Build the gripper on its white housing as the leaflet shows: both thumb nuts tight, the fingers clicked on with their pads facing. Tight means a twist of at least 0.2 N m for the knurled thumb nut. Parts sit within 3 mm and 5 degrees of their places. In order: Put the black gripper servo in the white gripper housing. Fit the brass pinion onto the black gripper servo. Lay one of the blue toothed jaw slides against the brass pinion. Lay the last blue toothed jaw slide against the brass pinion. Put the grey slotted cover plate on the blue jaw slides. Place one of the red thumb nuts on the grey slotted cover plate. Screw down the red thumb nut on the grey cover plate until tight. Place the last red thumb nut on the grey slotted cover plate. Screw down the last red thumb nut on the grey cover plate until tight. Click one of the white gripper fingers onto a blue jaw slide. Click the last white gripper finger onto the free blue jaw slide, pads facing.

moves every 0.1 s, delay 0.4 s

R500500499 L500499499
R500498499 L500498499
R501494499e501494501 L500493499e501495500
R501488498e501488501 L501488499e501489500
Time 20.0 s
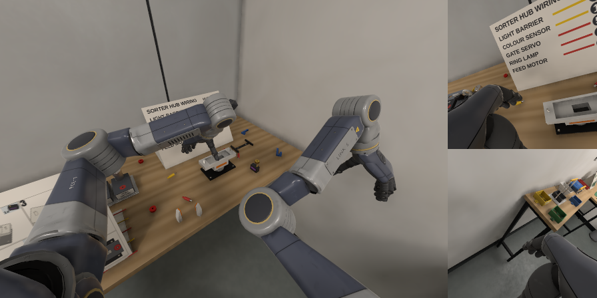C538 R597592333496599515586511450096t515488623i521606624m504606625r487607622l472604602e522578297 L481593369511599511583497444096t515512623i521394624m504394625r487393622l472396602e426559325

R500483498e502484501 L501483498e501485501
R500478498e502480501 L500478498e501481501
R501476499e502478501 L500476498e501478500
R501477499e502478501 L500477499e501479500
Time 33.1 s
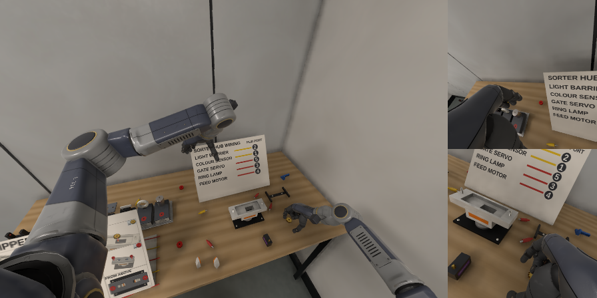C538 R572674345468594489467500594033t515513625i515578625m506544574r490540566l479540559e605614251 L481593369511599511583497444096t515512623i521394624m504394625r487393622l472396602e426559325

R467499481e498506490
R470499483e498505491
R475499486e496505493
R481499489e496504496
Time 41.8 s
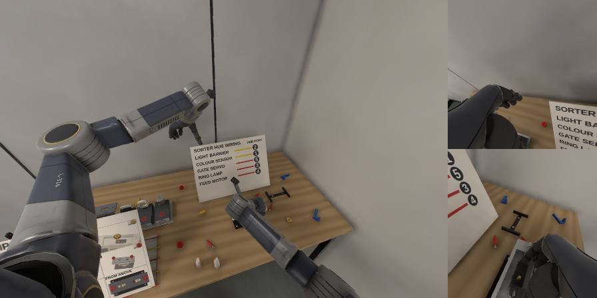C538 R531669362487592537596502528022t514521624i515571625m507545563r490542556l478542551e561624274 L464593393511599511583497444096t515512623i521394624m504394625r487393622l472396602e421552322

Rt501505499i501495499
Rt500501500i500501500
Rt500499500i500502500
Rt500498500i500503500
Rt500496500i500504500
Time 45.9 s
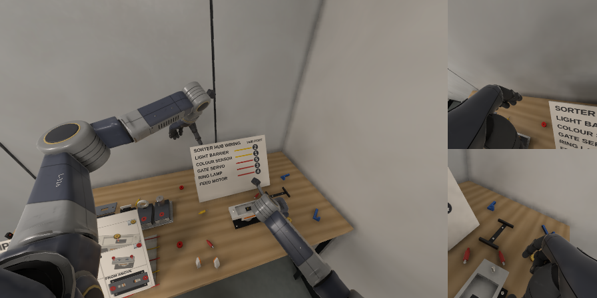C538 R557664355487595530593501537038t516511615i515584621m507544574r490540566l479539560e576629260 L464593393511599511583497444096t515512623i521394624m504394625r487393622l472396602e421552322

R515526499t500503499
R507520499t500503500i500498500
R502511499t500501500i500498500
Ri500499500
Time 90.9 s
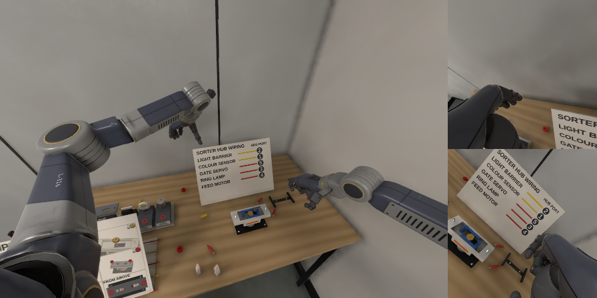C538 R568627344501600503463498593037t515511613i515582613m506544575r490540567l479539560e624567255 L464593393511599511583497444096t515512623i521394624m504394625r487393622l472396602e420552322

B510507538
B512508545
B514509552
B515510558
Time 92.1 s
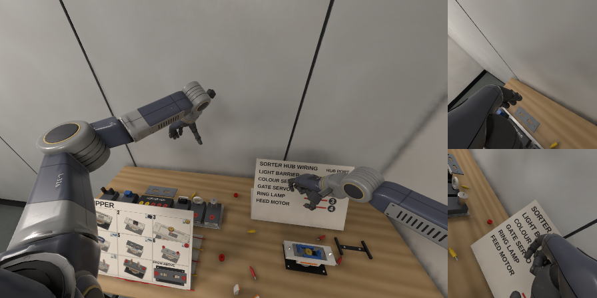C538 R568627344501600503463498593037t515511613i515582613m506544575r490540567l479539560e624567255 L463593393511599511583497444096t515512623i521394624m504394625r487393622l472396602e420552322

B520515580
B520514579
B520514577
B519513573
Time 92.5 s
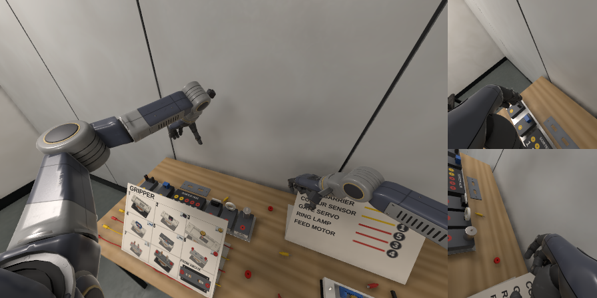C538 R568627343501600503462498593037t515511613i515582613m506544575r490540567l479539560e624566254 L463593393511599511583497444096t515512623i521394624m504394625r487393622l472396602e420552321

B518512569
B516511566
B515511561
B514510554
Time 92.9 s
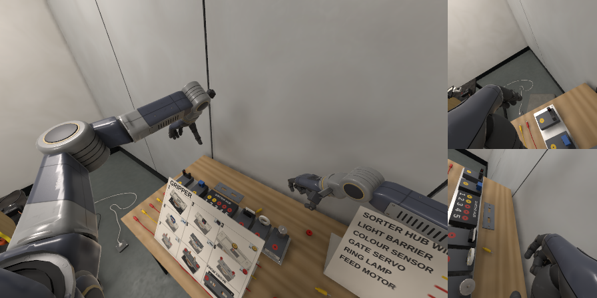C538 R569627343501600503462498593037t515511613i515582613m506544575r490540567l479539560e624566254 L464593393511599511583497444096t515512623i521394624m504394625r487393622l472396602e420552321

B513508548
B511507542
B509506534
B507504526
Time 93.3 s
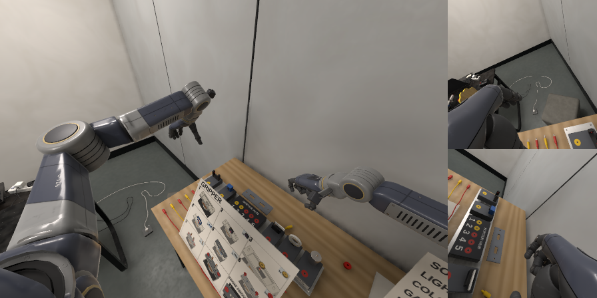C538 R569627343501600503462498593037t515511613i515582613m506544575r490540567l479539560e624566254 L464593393511599511583497444096t515512623i521394624m504394625r487393622l472396602e420552321

B505503519
B503502512
hold
hold
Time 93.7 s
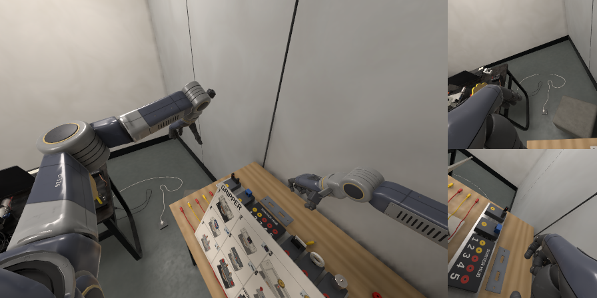C538 R569627343502600503463498593037t515511613i515582613m506544575r490540567l479539560e624566254 L464593393511599511583497444096t515512623i521394624m504394625r487393622l472396602e421552321

hold
hold
hold
hold
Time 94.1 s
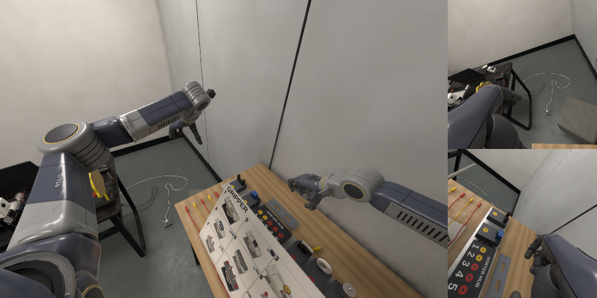C538 R569627343501600503463498593037t515511613i515582613m506544575r490540567l479539560e624566254 L464593393511599511583497444096t515512623i521394624m504394625r487393622l472396602e421552321

hold
hold
R502505507500505501500t500499502i499501503
R504511517499511502500t501495508i500509512
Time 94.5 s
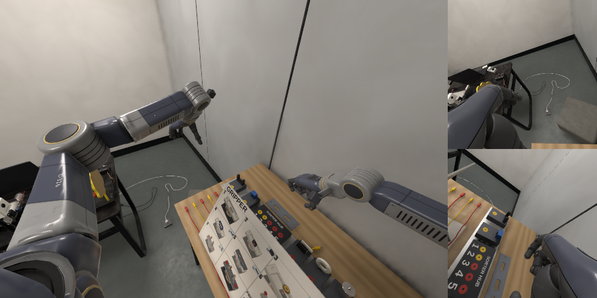C538 R569627344501600503463498593037t515511613i515582613m506544575r490540567l479539560e624567255 L464593393511599511583497444096t515512623i521394624m504394625r487393622l472396602e421552322

R506518527499516504500t500493511
R508523534499520505500t500493509e487514526
R509526537499523505500t500496504
R509526536500525505500
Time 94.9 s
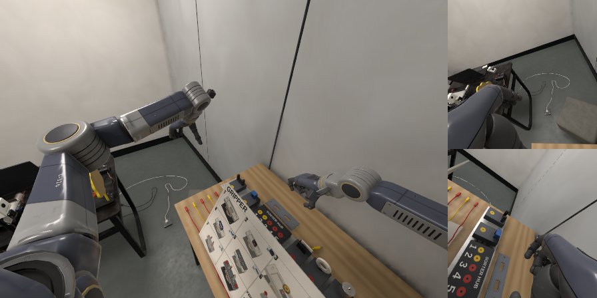C537 R569630348500600502470498595041t515509615i515586619m506544575r490540567l479539560e623568258 L464593394511599511583497444096t515512623i521394624m504394625r487393622l472396602e420552322

R508527531500525506500t501499500
R507527525501525506500t500499500
R505527517502525505500e482520516
R503527510503525505500e484520512
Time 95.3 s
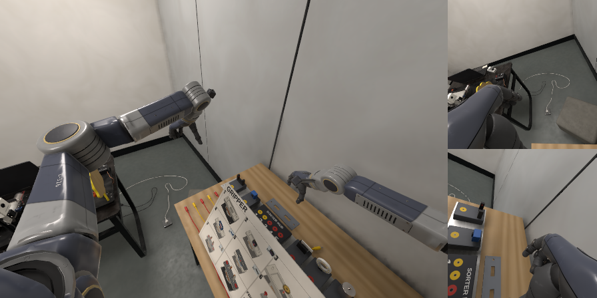C538 R573641363492600502504499600050t515502624i515592625m506544575r490540567l479539560e616576269 L464593393511599511583497444096t515512623i521394624m504394625r487393622l472396602e421552321

R501527502503525505500e486523506
R500527495503525505500e487526502
R499527490504525505500e487526499
R497529487504524505500e486527498
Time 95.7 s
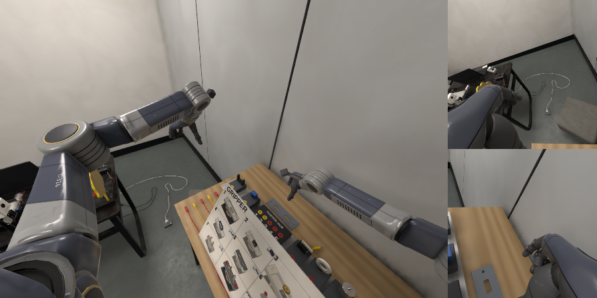C538 R575653372485599508541499591051t515502624i515592625m506544575r490540567l479539560e609585275 L464593393511599511583497444096t515512623i521394624m504394625r487393622l472396602e420552321

R497530487503522504500e485525499
R498529488503519503500e484522500
R498525492502512501500
R499520495501507501500
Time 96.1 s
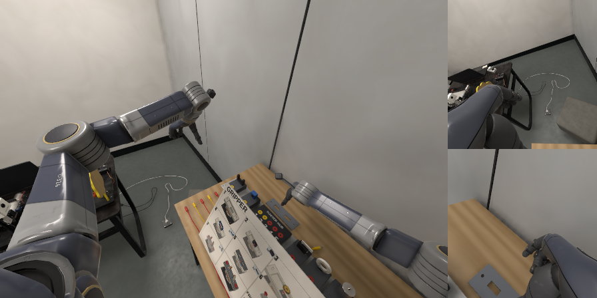C538 R575666369482596519572500570051t515502624i515591625m506544575r490540567l479539560e604597275 L464593393511599511583497444096t515512623i521394624m504394625r487393622l472396602e420552322

R500511497
R500503498
hold
hold
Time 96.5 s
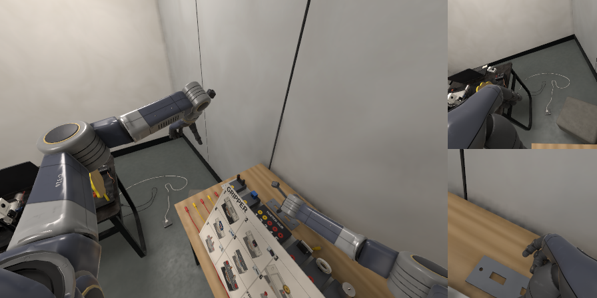C538 R574678366483595525584501554051t515502624i515591625m506544575r490540567l479539560e598605274 L464593393511599511583497444096t515512623i521394624m504394625r487393622l472396602e421552322

hold
hold
R501499500
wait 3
R500503499
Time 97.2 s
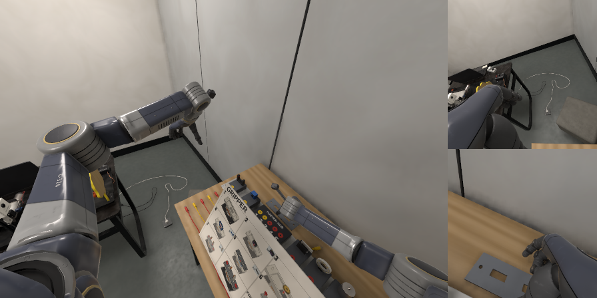C538 R574679366483595525585501553051t515502624i515591625m506544575r490540567l479539560e598605274 L464593393511599511583497444096t515512623i521394624m504394625r487393622l472396602e421552322

R500507499501500499500
R500508498
R500508498
R500508499500501500500
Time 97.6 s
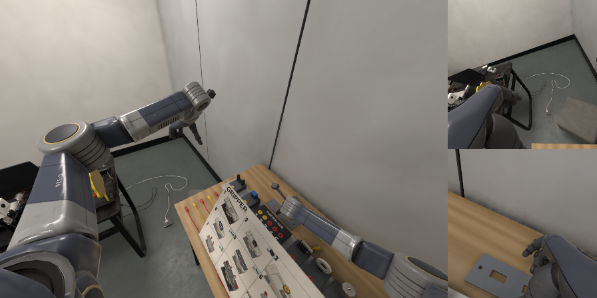C538 R574679367483595525585501553051t515502624i515591625m506544575r490540567l479539560e598606274 L464593393511599511583497444096t515512623i521394624m504394625r487393622l472396602e421552322

R501508499
R503506500
R505503502
R506501503
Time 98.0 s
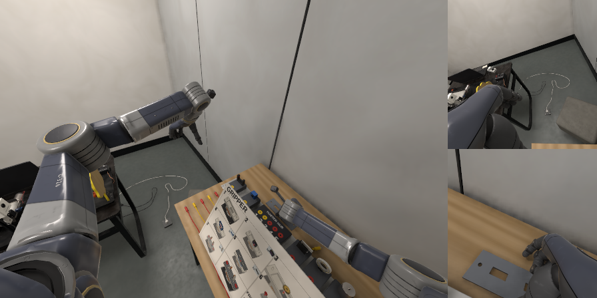C538 R574683366484595526585500553051t515502624i515591625m506544575r490540567l479539560e596607274 L464593393511599511583497444096t515512623i521394624m504394625r487393622l472396602e421552322

R506499503t500501500i500497497
Ri500495494
R499498500i500495492
R497498499i500496492e499497504
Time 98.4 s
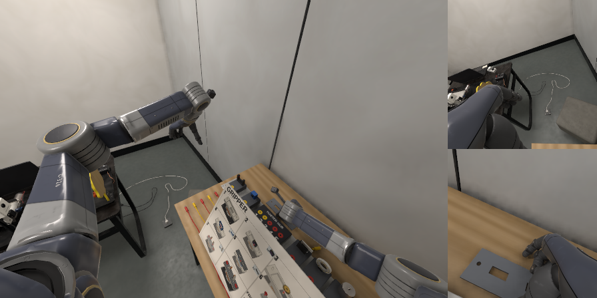C538 R576686367484595526585500553051t515501624i515591625m506544575r490540567l479539560e595608274 L464593393511599511583497444096t515512623i521394624m504394625r487393622l472396602e421552322

R496497499t500504500i500499501
R496497499t500509499i500496502m500500498r500501498l500500499
R497498499t500504495i500498497m500500499r500500499l500500499
R497498499t500503492l501500500
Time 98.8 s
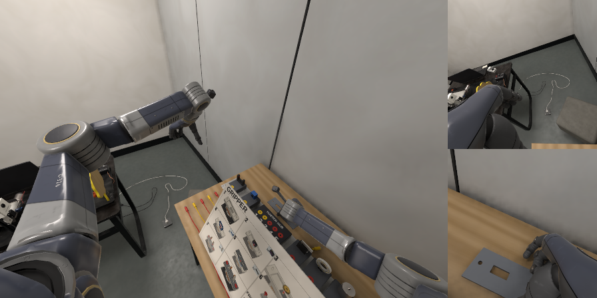C538 R576685368484595526585500553047t515502624i516585617m506544575r490540567l479539560e595607275 L464593393511599511583497444096t515512623i521394624m504394625r487393622l472396602e421552322

R497498499t500501492m500500501r500500501l500500501
Rt500503496i500501500
Rt500504500i500496499m500500499r500500499l500500499
Rt500501498i499500500m500499500r499500500l501500500
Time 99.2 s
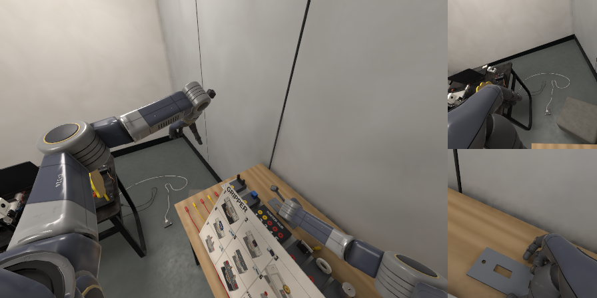C538 R575684368484595526585500553039t515509620i516581615m506544573r490540565l479539559e595607276 L464593393511599511583497444096t515512623i521394624m504394625r487393622l472396602e421552322

Rt500502499i500497499r500500499l500500499
Rt500498497i500503500m500500501r500500501l500500501
R500502498t500499498i500502500
R500505497500501500500
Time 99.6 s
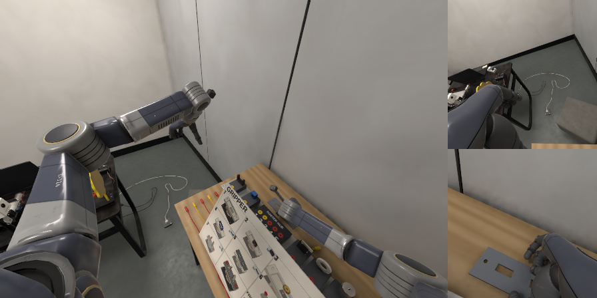C538 R574684368484595526585500553035t515512615i515580614m506543574r490540566l479539559e595607276 L464593393511599511583497444096t515512623i521394624m504394625r487393622l472396602e421552322

R500507497
R500507498
hold
hold
hold
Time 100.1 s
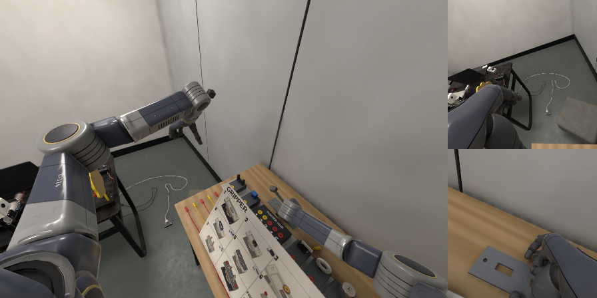C538 R575686368484595526585500552037t515511613i515582614m506544574r490540566l479539560e594608276 L464593393511599511583497444096t515512623i521394624m504394625r487393622l472396602e421552322

R500500499
hold
Rt501505494i501495494
hold
Ri501496495
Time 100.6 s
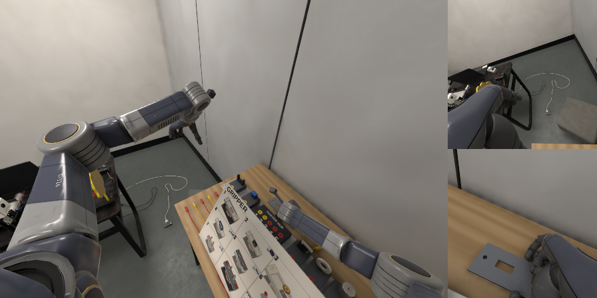C538 R574687368484595526586500552037t515511613i515582614m506544574r490540566l479539560e593608276 L464593393511599511583497444096t515512623i521394624m504394625r487393622l472396602e421552322

Rt499500500l500500499
R500500499t500504499i500496499m500500498r500500498l500500498
Rt500501500i500499500m500500499r500500499l500500499
Rt500504498i500497499m500500499r500500499
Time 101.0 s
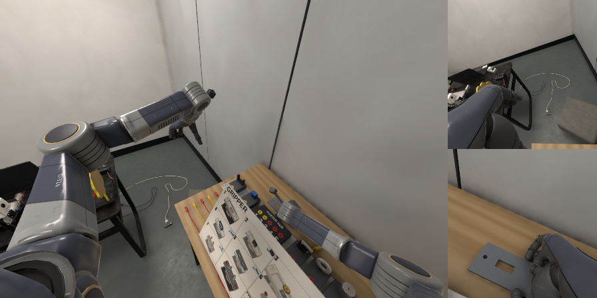C538 R574688368484595526586500552030t516516607i516577608m506544574r490540566l479539560e593608276 L464593393511599511583497444096t515512623i521394624m504394625r487393622l472396602e421552322

Rt500500499i500501500m500500501r500500501l500500501
R500500499
hold
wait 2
R500499498
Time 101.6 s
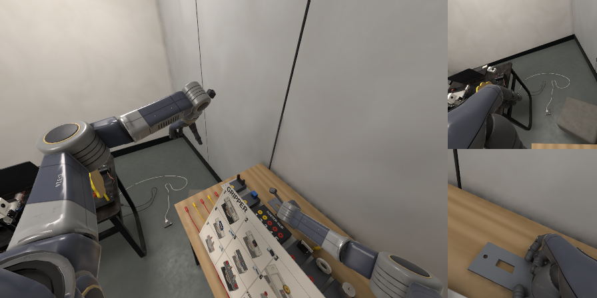C538 R574688368484595526586500552026t516519606i516575607m506544574r490540566l478539559e593609276 L464593393511599511583497444096t515512623i521394624m504394625r487393622l472396602e421552322

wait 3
Rt499493507i499507507
hold
hold
Rt498495503
Rt497495502
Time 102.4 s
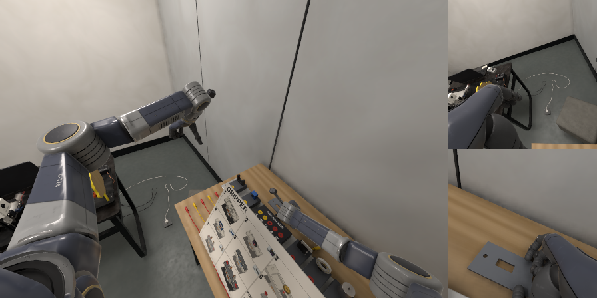C538 R574688368484595526586500552027t516518606i516576607m506544574r490540566l478539560e593609276 L464593393511599511583497444096t515512623i521394624m504394625r487393622l472396602e421552322

Rt497495502
Rt498494502
R499504499501500500500t498494502
R499505499t499493502
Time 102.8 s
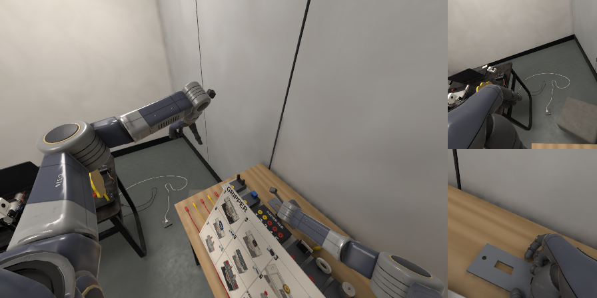C537 R575687368484595526585500552035t516514612i515583614m506544574r490540566l478539560e593608276 L464593394511599511583497444096t515512623i521394624m504394625r487393622l472396602e421552322

R499506498t499494502
Rt499494502
Rt499494502
Rt499493502
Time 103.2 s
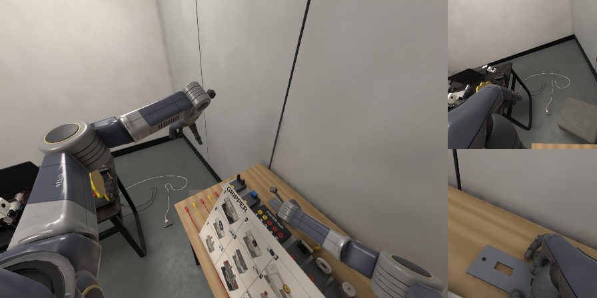C537 R575687369484595527585500552036t515513612i515583614m506544574r490540566l478539560e593608276 L464593394511599511583497444096t515512623i521394624m504394625r487393622l472396602e421552322

hold
R497506498
Rt498495502
R499500499t499501500
Rt501509493i501495493
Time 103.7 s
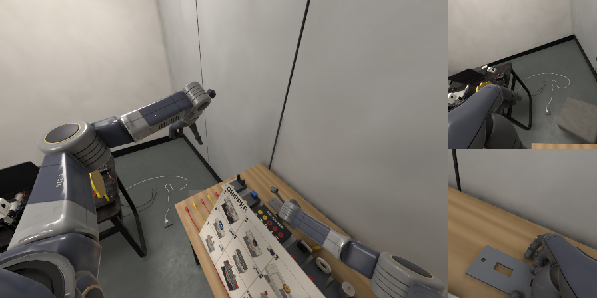C537 R575687369483595527585500552038t516511613i515583614m506544574r490540566l478539560e594608276 L464593394511599511583497444096t515512623i521394624m504394625r487393622l472396602e421553322

hold
Rt501507494i500496495
Rt500501500i500499499
Rt500503499i500496499m500500499r500500499l501500499
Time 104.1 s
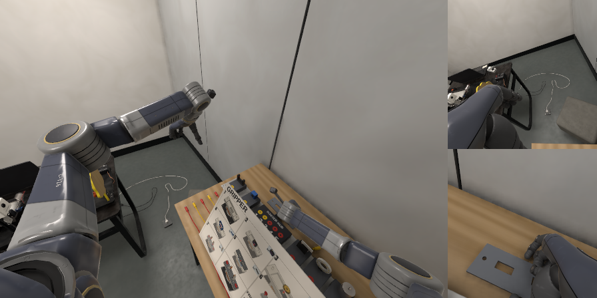C538 R574688368484595527585500552038t515510613i516581613m506544574r490540566l478539560e593609276 L464593394511599511583497444096t515512623i521394624m504394625r487393622l472396602e421552322

R501500498t500501500i500499500m500500501r500501500l501500500
Rt501504498i501497499m500500499r500500499l501500499
R500500499t501500499i500501500m500500501r500500501l500500501
hold
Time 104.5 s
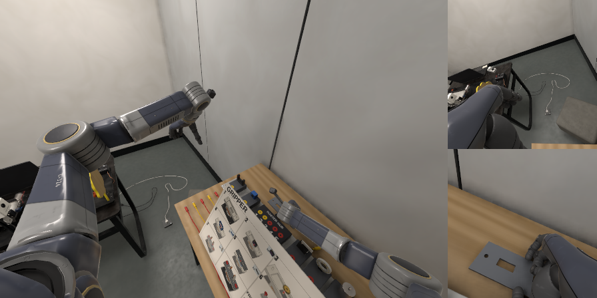C538 R574688368484595527585499552029t516516608i516577607m506544574r490540566l478539559e593609275 L464593393511599511583497444096t515512623i521394624m504394625r487393622l472396602e421552322

Rt500499500
hold
hold
hold
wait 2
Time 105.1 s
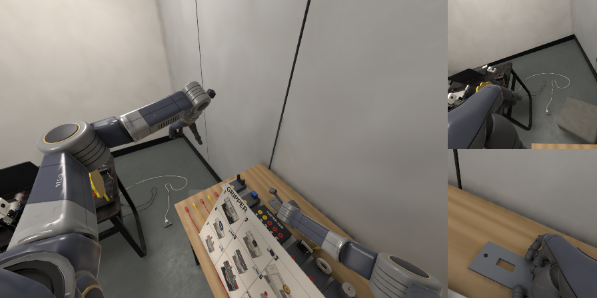C538 R574688368484595527585499552027t516518606i516576607m506544575r490540567l479539560e593609275 L464593393511599511583497444096t515512623i521394624m504394625r487393622l472396602e421552322

R501496500t499494506i499506507
R501493500499500500500
R501494500i499505505
R500496500t500498502
R500498499t500499501
hold
R500501498
R500503498
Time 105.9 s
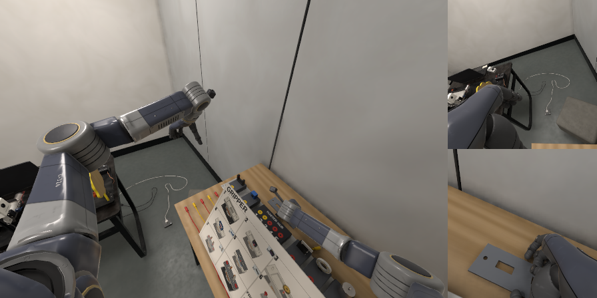C538 R575686368484595526585500552036t515512612i515582614m506544575r490540567l479539560e593608276 L464593393511599511583497444096t515512623i521394624m504394625r487393622l472396602e421552322

R500504499
R500504499
R500503499
R500502499
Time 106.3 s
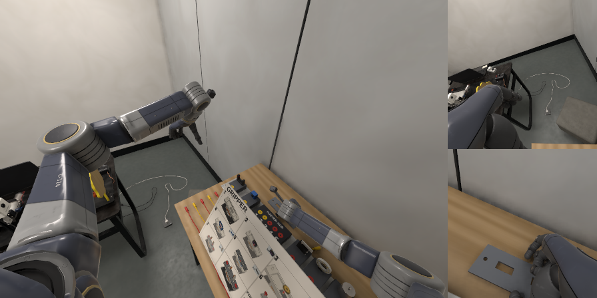C538 R575687368484595526585500552037t515511613i515582614m506544575r490540567l479539560e593608276 L464593393511599511583497444096t515512623i521394624m504394625r487393622l472396602e421552322

hold
hold
R501502499t499500500
R501503499t500504496i501496494
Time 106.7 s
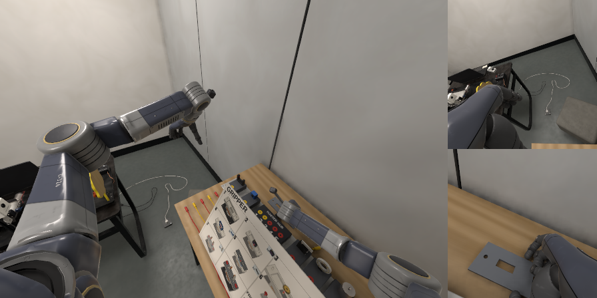C538 R575688369484595526585500552037t515511613i515582614m506544575r490540567l479539560e592609276 L464593393511599511583497444096t515512623i521394624m504394625r487393622l472396602e421552322

Rt501505495i501495494
Ri501495495
Rt499500502i499499502m500500499r500500499l500500499
Rt499502502i500496502m500500498r500500498l500500498
Rt499503502m500500497r500500497l501500497
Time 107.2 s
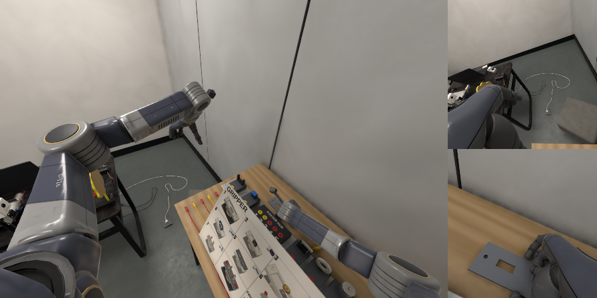C537 R575689369484595526585500552034t516513610i516580611m506544575r490540567l479539560e592609276 L464593394511599511583497444096t515512623i521394624m504394625r487393622l472396602e421552322

Rt499504499i500495499m500500497r500500497
Rm500500497r500500497l501500497
hold
Ri501496499m500500497r500501498l500501498
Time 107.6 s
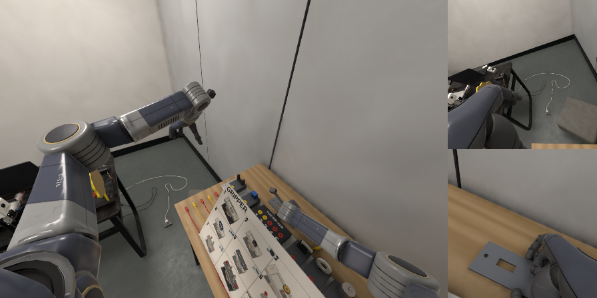C538 R575688369484595526585500552033t516514610i515580610m506544573r490540565l479539559e592609276 L464593393511599511583497444096t515512623i521394624m504394625r487393622l472396602e421552322

R499499498
R499496498
R500492498i500495499m500500499r499501498l500501499
R501489499t500505499m500500498
R500486499
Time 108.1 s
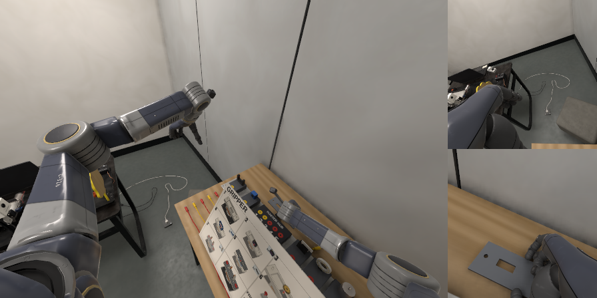C538 R575689369484595526586500552033t516514610i516579610m506544569r491540561l479540555e592609276 L464593393511599511583497444096t515512623i521394624m504394625r487393622l472396602e421552322

R500485499t501507499i501493499m500500497r500501498l500500498e505493502
R500490499
hold
Rt500507499m500501498r500501498l500501498
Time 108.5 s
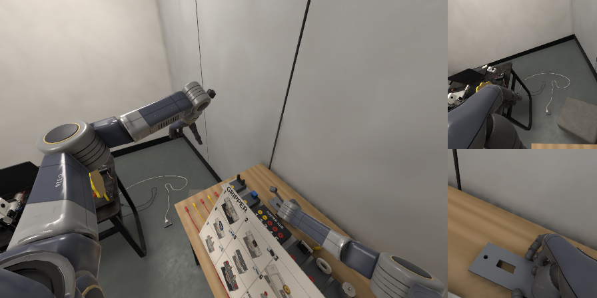C538 R575685368484595526586500552033t515514610i515579610m506544567r490541560l479541554e594608275 L464593393511599511583497444096t515512623i521394624m504394625r487393622l472396602e421552321

hold
R500497499
R500488498
R500477497
R499465495500499500500e513488498
